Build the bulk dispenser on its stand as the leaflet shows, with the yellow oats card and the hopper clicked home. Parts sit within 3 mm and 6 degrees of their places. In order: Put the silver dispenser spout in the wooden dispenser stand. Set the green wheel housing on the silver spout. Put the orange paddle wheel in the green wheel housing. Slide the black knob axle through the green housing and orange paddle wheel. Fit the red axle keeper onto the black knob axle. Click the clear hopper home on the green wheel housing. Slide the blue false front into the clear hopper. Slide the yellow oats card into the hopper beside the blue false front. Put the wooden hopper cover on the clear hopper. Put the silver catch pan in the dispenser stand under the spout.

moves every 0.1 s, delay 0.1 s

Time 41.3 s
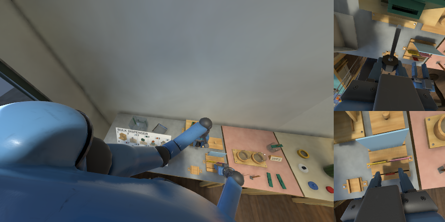C552 R596732293506590542599500486050e543655210 L554701321497598479599500486039e489644288

hold
L501500503500501500500
L501500507
L501500510
L501500512
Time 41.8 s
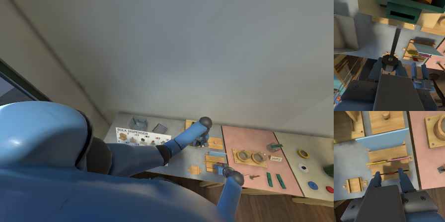C552 R596732293506590542599500486050e543655210 L554701323497598479599500485039e490644289

L502499513
L502499512
L502499509
L501499507
L500500506
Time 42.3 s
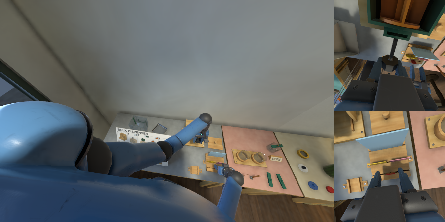C552 R596732293506590542599500486050e543655210 L555701329497598479599500486039e493641293

L501499505
L501499503
L500500501
hold
hold
L501499508
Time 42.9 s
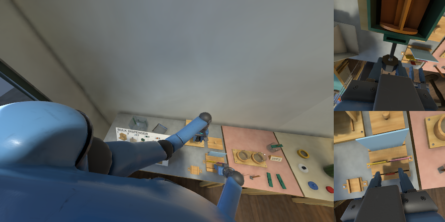C552 R596732293506590542599500486050e543655210 L555701331497598479599500486039e494640294

L502499516
L502500519
L503500518
L502499516
L501499512
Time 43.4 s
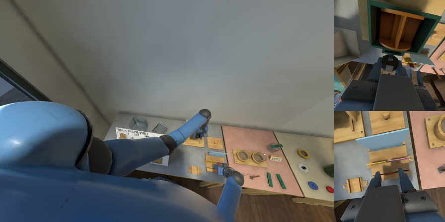C552 R596732293506590542599500486050e543655210 L556701339497598479599500486039e497635299

L502499510
L501499509
L500499505
hold
hold
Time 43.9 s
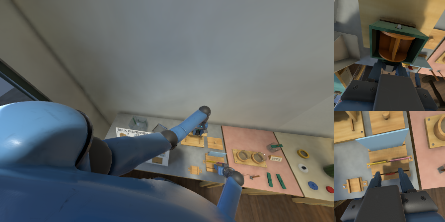C552 R596732293506590542599500486050e543655210 L557701344497598479599500486039e499632304

L500500500500500500513
hold
hold
hold
hold
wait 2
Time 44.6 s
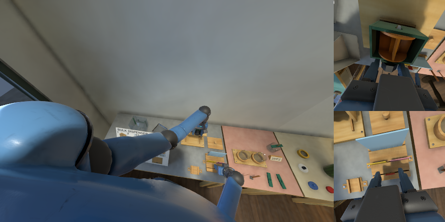C552 R596732293506590542599500486050e543655210 L557701344497598479599500486052e499632304

hold
R500501502 L500486498
R500501504500501500500 L499473496501500500508
R500501503 L497469496503498500500
L493471498505496501500
L482479506509493502500
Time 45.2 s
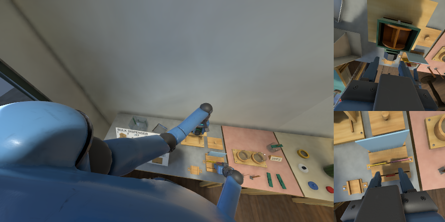C552 R596733294506591542599500485050e544655210 L556690343498598483599500488060e497634301

L470487514511489502500
L461494520511487502500
L456499522511486502500
L453502521510485503500
L452503520509484503500
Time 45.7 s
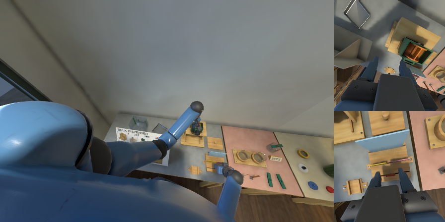C552 R596733294506590542599500485050e544655211 L537685352496600502599504511060e486643296

L452503518508484503500
L451504516508485503500
L451504515508484503500
L451504513507484503500
L451504512507484503500
